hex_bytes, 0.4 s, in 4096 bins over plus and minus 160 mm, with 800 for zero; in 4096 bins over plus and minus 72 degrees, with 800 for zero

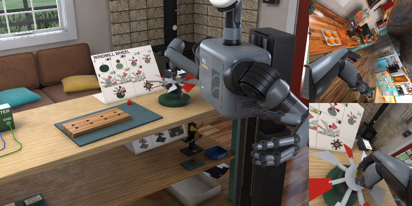R 91 615 1910, -2 100 0, 10 0 100, 22, tips 17 28 123, 25 66 124, 6 68 124, -14 43 57. L 223 364 709, -98 1 22, 21 -34 92, 96, tips 17 13 122, 29 -106 124, 6 -107 125, -18 -107 121. Base. Camera 772, -1 38 93, 100 3 0

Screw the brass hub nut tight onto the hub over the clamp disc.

8058057F77F87FE949EDF8098257F68017EF8008007EA7F58008008008008008008008008000008008008008008008008008008008008008007FE8007FF
